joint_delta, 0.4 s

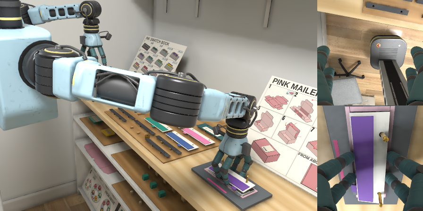R joints 85 69 -102 82 90 -73 23, 483 -445 33, -1 0 -100, 99 -17 -1, 43, tips 19 -29 131, 19 30 130, -19 30 131, -19 -30 131. L joints 109 60 -93 116 -76 98 -33, 416 222 237, 0 0 -100, 0 -100 0, 112, tips 19 66 131, 19 -66 131, -19 -66 131, -19 66 131. Torso joints 671. Base. Camera -190 -854 538, 63 69 -36, 75 -66 4

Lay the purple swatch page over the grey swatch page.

R498500500500499503500501t500499500i500500501m500500500r500500500 B500500500
